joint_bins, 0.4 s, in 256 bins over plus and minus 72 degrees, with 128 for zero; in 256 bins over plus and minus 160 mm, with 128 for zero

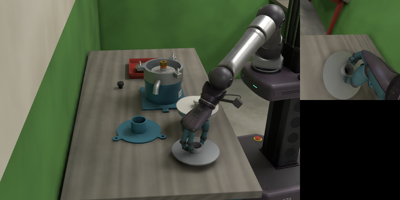R joints -55 53 -22 61 7 33 18, 586 476 42, -1 0 -100, 91 41 -1, 40, tips 15 20 124, 24 75 125, 6 74 125, -10 40 61, -21 40 55. Torso joints 491. Base. Camera 996 1455 784, -22 -85 -48, -97 25 0

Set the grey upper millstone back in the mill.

128 122 127 126 127 136 128 67 128 128 128 128 128 128 128 128 128 128 128 126 128 129 126 128 128 128 128
